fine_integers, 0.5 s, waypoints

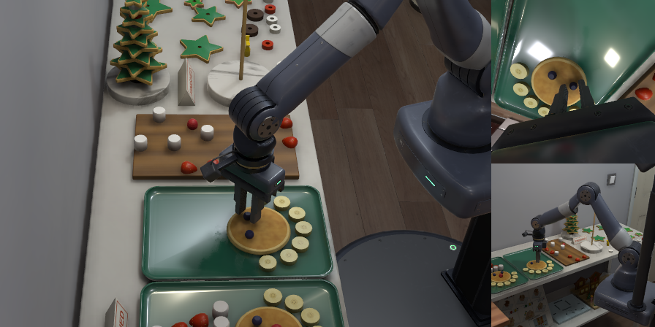R 568 95 36, 0 0 -100, 50 -87 0, 23. Base. Camera 987 1022 1081, -30 -68 -68, -93 36 5
56758,9483,3648,30332,8091,-9,2331,0,0,0

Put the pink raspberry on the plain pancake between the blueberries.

56902,5133,7813,30348,8141,-50,3031,-4,-1,0
